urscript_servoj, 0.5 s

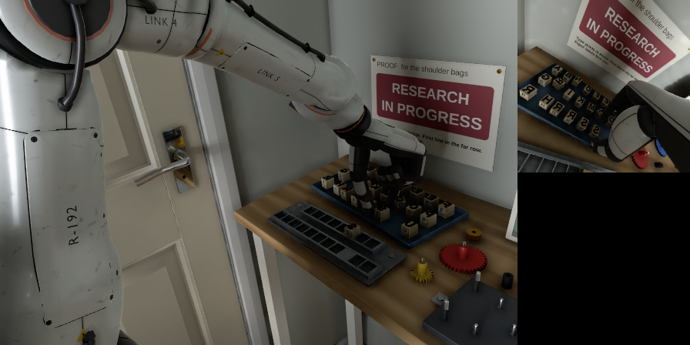R joints 19 9 112 -38 32 38, 612 -225 58, -1 0 -100, 75 -66 -1, 23, tips 21 35 176, 22 98 178, 9 61 105, -14 57 94, -30 56 84. Torso joints 421. Camera -93 -308 494, 80 39 -45, 36 -92 -15
servoj([0.3331, 0.1647, 1.9607, -0.6713, 0.5516, 0.6587])
rq_move(211)
set_thumb([0.021, 0.035, 0.176])
set_index([0.022, 0.098, 0.178])
set_middle([0.009, 0.061, 0.105])
set_ring([-0.014, 0.057, 0.094])
set_little([-0.030, 0.056, 0.084])
set_torso([0.421])

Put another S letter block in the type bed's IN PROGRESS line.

servoj([0.3292, 0.1899, 1.9745, -0.7226, 0.5232, 0.7424])
rq_move(226)
set_thumb([0.021, 0.041, 0.176])
set_index([0.021, 0.090, 0.178])
set_middle([0.009, 0.061, 0.106])
set_little([-0.030, 0.055, 0.084])
